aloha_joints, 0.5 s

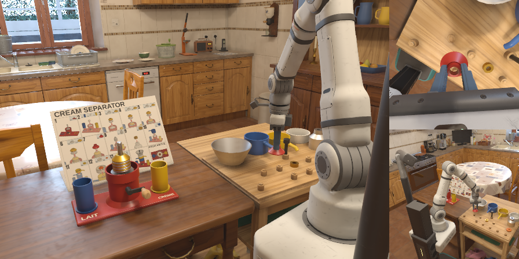R joints 30 16 126 0 38 -63, 411 -205 138, 0 0 -100, 55 -83 0, 25. Torso joints 486. Base. Camera -256 676 582, 75 -57 -33, -61 -79 -3
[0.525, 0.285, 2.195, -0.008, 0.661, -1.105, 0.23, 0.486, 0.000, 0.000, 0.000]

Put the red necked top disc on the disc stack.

[0.217, 0.244, 2.150, 0.004, 0.747, -0.805, 0.16, 0.486, 0.000, 0.000, 0.000]
